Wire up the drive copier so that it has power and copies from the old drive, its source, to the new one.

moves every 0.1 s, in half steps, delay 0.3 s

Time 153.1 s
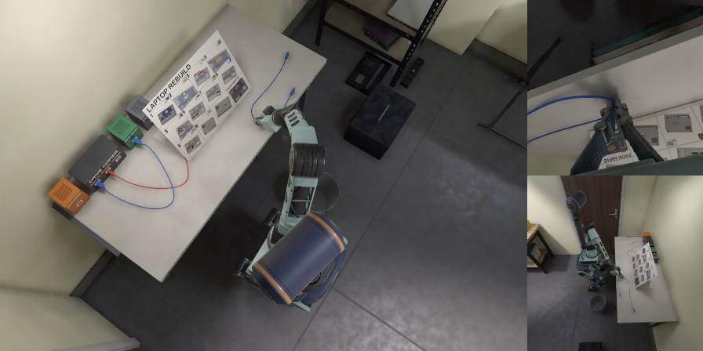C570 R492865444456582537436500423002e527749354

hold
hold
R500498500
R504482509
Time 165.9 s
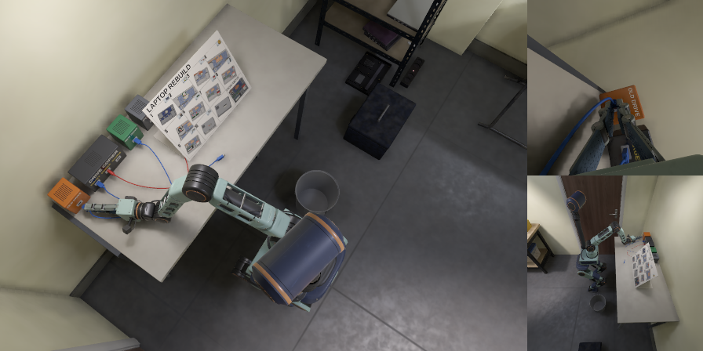C570 R335860351401507509493400503009e451780347

R491502506
R491500506
R489500508
R485500509
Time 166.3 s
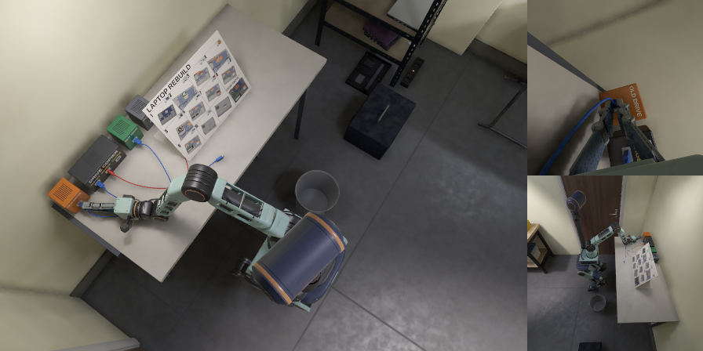C570 R333861352401507509493400503009e450782348

R480498512
R476498515
R473498517e491510496
R467496518
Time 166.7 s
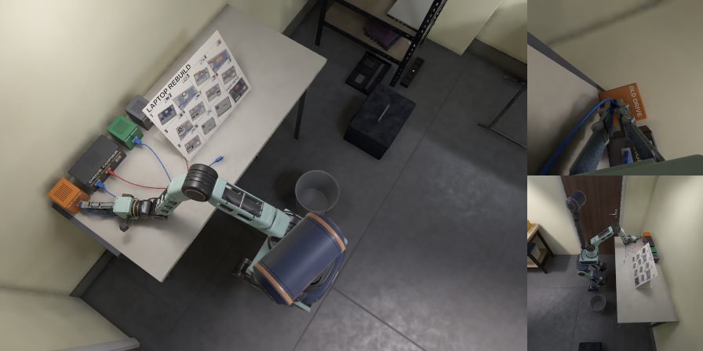C570 R332861353401507508493400503009e450783349

R469496518
hold
hold
hold
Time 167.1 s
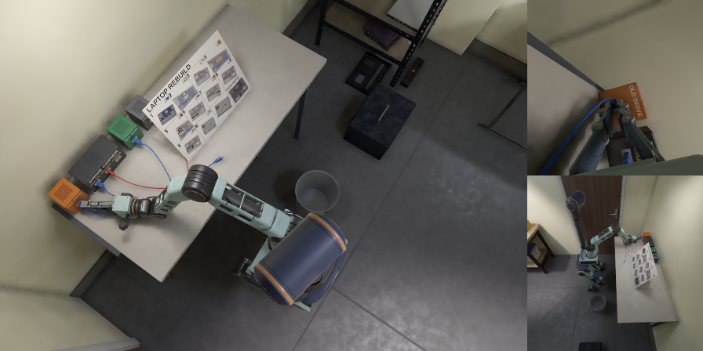C570 R331861353401507507493400504009e449783348

R481498510500504502500
R492498503
R498498500
R502498498
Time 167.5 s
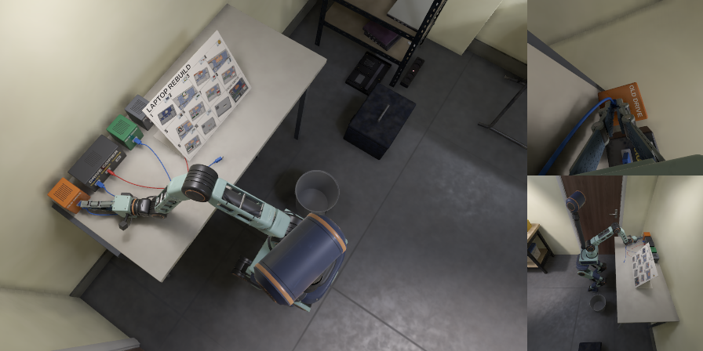C570 R331861353400507507493400503009e449783349

R502498498
hold
hold
hold
